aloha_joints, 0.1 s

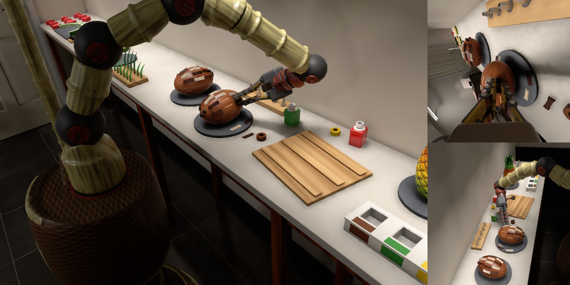R joints 14 27 33 69 38 98 -45, 554 43 949, -45 74 -51, 8 -53 -84, 11. Torso joints 126. Base. Camera 40 -921 1510, 31 77 -55, 89 -44 -11
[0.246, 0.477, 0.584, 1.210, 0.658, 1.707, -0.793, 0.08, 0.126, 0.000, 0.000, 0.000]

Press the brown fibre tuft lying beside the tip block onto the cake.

[0.245, 0.476, 0.585, 1.212, 0.660, 1.705, -0.793, 0.14, 0.126, 0.000, 0.000, 0.000]
